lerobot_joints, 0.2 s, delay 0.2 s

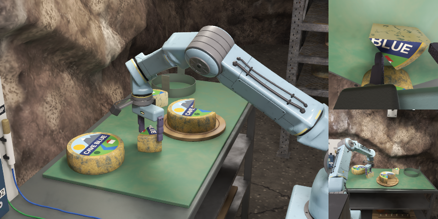R joints -8 53 -39 78 15 73 58, 653 -138 70, 0 1 -100, -90 43 1, 72. Torso joints 516. Camera 100 1099 733, 33 -85 -40, -93 -36 -1
{"j1.pos": -7.5, "j2.pos": 52.6, "j3.pos": -38.7, "j4.pos": 78.1, "j5.pos": 14.7, "j6.pos": 72.7, "j7.pos": 58.5, "grip.pos": 99, "t1.pos": 516.3}

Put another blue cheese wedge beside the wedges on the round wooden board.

{"j1.pos": -7.3, "j2.pos": 53.4, "j3.pos": -38.1, "j4.pos": 79.2, "j5.pos": 16.2, "j6.pos": 70.5, "j7.pos": 58.4, "grip.pos": 99, "t1.pos": 516.3}
